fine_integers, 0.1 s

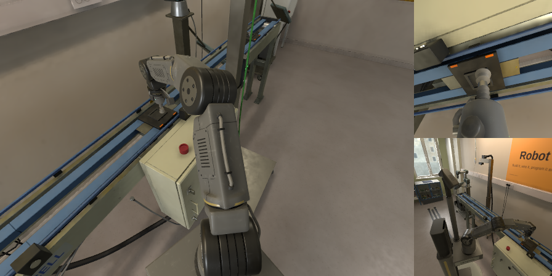R 621 -140 90, 0 0 -100, -28 96 0, 40. Base. Head -38 48. Camera 2 103 630, 53 -41 -74, -62 -79 0
62097,-13978,8951,-4395,31068,-69,4000,0,0,0,-6630,8386

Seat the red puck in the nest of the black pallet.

56894,-13478,8919,-4402,31144,-1,4000,-8,21,-2,-6609,8392
